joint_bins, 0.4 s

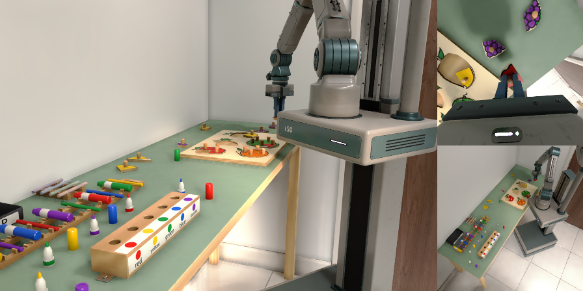R joints 125 41 19 110 -24 32 3, -106 -454 88, 0 -1 -100, -100 5 0, 11. Torso joints 535. Base. Camera 982 878 369, -50 -83 -24, -86 51 1

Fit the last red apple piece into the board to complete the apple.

88 110 129 169 117 105 162 0 127 128 128 128
